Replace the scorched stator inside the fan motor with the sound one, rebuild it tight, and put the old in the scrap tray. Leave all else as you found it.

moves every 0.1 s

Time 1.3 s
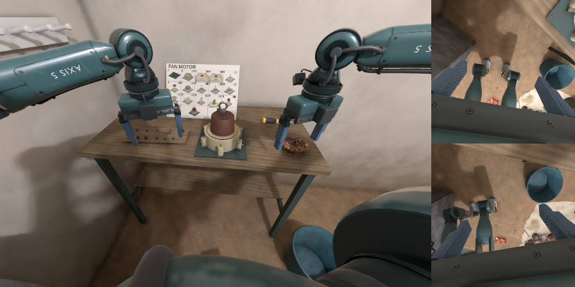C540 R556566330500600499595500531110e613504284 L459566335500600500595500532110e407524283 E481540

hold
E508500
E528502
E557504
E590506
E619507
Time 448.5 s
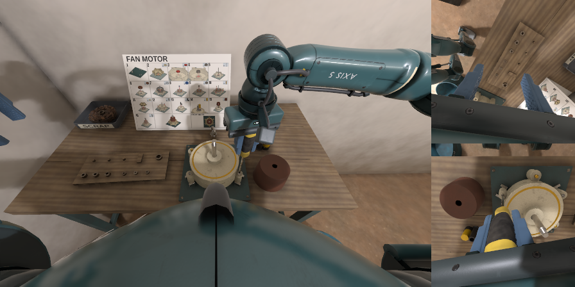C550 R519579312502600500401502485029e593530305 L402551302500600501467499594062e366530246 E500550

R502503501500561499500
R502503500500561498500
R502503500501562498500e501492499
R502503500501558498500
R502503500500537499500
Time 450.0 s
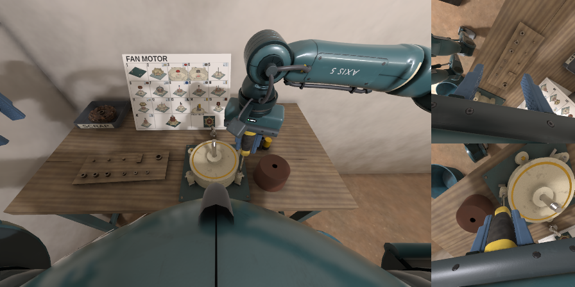C550 R519578312503600501402503518029e593528305 L402551302500600501467499594062e366530246 E500550

R499499499500440501500e500502500
R499500500499440501500
R499500500499440500500
R499500500500440500500
R499500499500440501500
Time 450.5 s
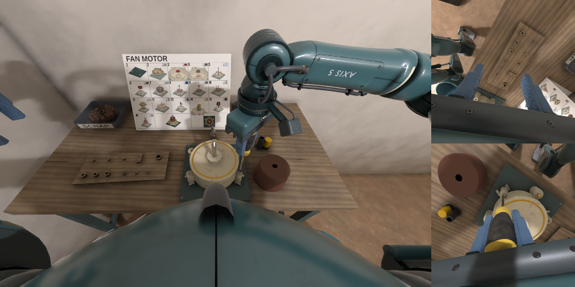C550 R518578312503600501438502422029e593531305 L402551302500600501467499594062e366530246 E500550

R499500499499440501500
R500500499499440500500e498503501
R500500499500440500500
R500500498500440501500
R500500499499440501500
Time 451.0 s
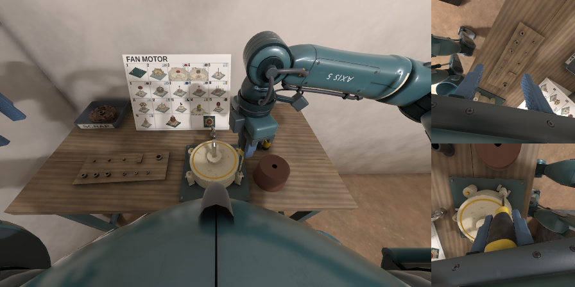C550 R518578311502600500530499405029e593534306 L402552302500600501467499594062e366530245 E500550

R500500500499440500500
R500499500500440500500e498501501
R501499499500440500500 Le500501501
R501500499500440500500
R501501499499440500500e500503500
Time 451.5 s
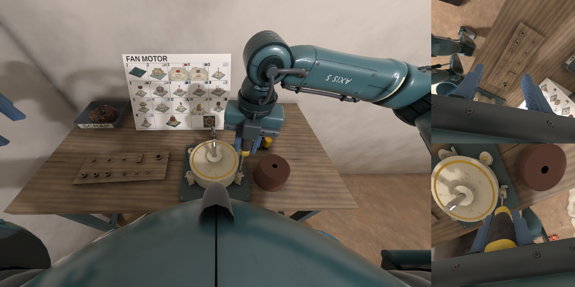C550 R519578311503600500600497492029e592536306 L402551302500600501467499594062e366530246 E500550

R500499500499439500500
R501500500499443500500
R501502500500464500500
R500504501500486500500
R500505500
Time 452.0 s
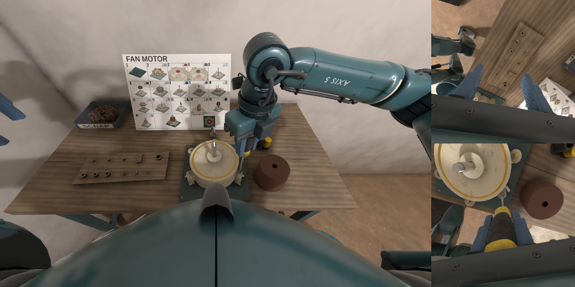C550 R519578311504600500584497555029e592537306 L402551302500600501467499594062e366530246 E500550

R500505500500504500500
R500506500500523501500
R499506500500544500500
R499506500500555500500
R499506500501557500500
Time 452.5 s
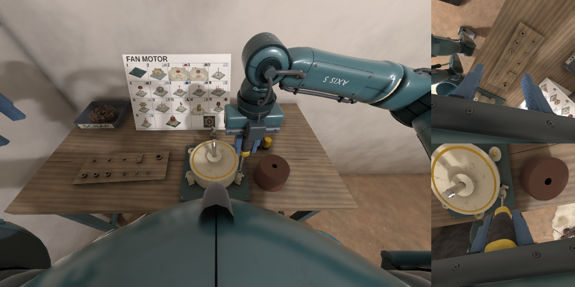C550 R519579311504600499600496497029e592537306 L402551302500600501467499594062e366530246 E500550

R499506501501557500500e503499500
R500506501501558500500e501498499
R500506502501558500500e502499499
R500506502502558500500e501499499
R500506502502558499500e500498500
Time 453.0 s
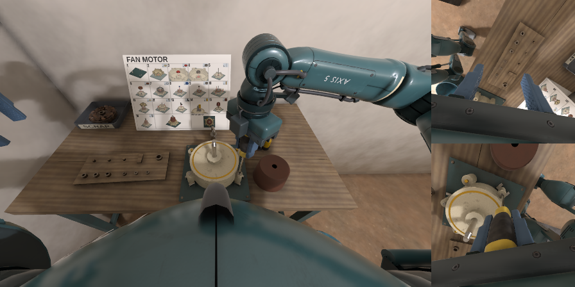C550 R518579311502600499559498419029e592536306 L402552302500600501466499594062e366530246 E500550

R501506502502558499500e502498499
R501506503502557499500e503498499
R502506503502557499500
R502506503501558498500
R502506502501558498500
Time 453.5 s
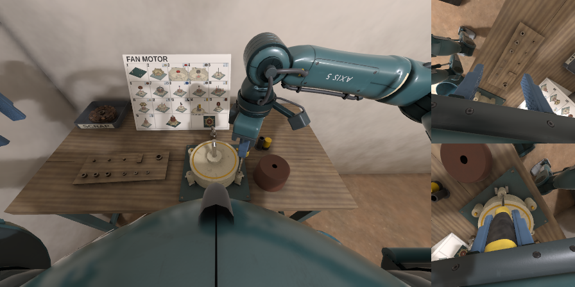C550 R518579312502600499452500412029e593534306 L402552302500600501467499594062e366530246 E500550

R502506502501558498500
R502503501501557499500
R502503501501558499500
R502503501501558499500
R502503501501558499500e501494499
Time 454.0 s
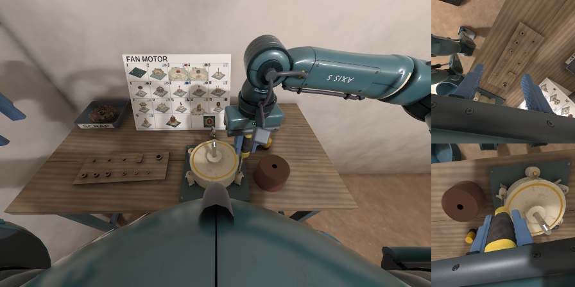C550 R519579312502600500400502493029e593533305 L402551302500600501467499594062e366530246 E500550

R502503501501555499500
R502503501500537499500
hold
hold
hold
R501503501500497499500
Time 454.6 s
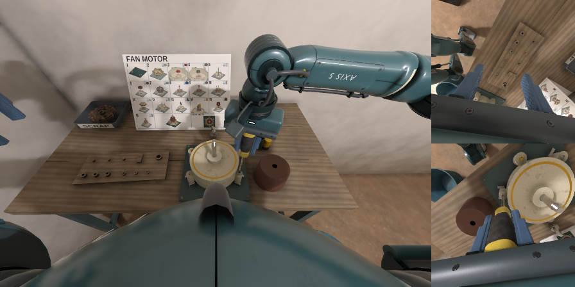C550 R519579312502600500405502532029e594531305 L402551302500600501467499594062e366530246 E500550

R501502501500492499500
R501500500500493499500
R501498500
R501495500
R501494500
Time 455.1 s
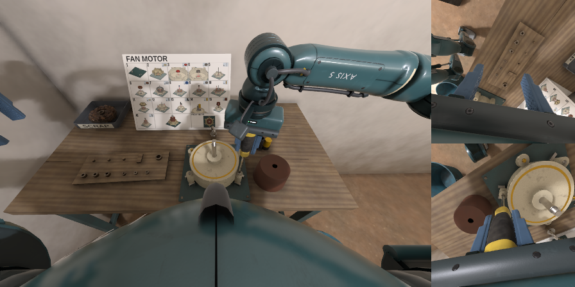C550 R519579312502600500403502525029e593531305 L402551302500600501467499594062e366530246 E500550

R500496500
hold
hold
hold
R500487500
R499475500500498500500
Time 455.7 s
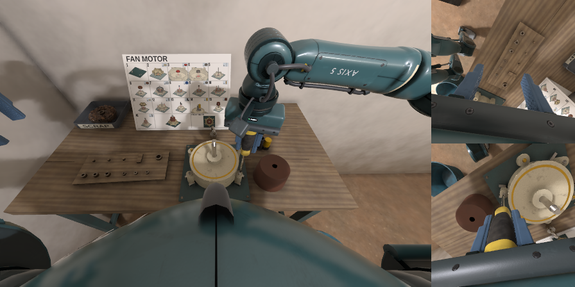C550 R519577312503600500403503525029e593529305 L402551302500600501467499594062e366530246 E500550

R498470499500490498500
R496474497500481496500e489477502
R496482497500472494500e485475502
R496489498501466493500e485473500
R496492498502464492500e485477500
